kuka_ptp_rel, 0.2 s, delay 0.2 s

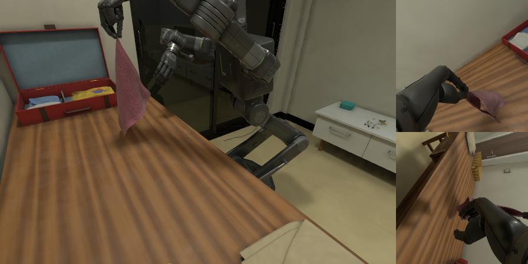R joints 111 44 -85 135 65 -58 -1, 436 -37 167, 64 -3 -77, 2 100 -2, 36, tips 15 21 124, 21 73 125, 4 72 125, -12 73 122, -27 75 109. L joints 135 19 -85 66 80 -102 61, 594 125 391, 0 0 -100, -95 -32 0, 0, tips 11 -37 126, 23 -48 125, 8 -54 127, -10 -43 56, -22 -42 51. Torso joints 172. Base. Camera 577 960 471, -27 -82 -51, -95 31 0

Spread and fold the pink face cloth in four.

R: PTP_REL {A1 0.11, A2 0.10, A3 0.07, A4 -0.06, A5 0.26, A6 0.03, A7 -0.19}
R: GRIP(36.6)
L: PTP_REL {A1 0.13, A2 -0.38, A3 -0.21, A4 -0.39, A5 -0.26, A6 -0.68, A7 0.74}
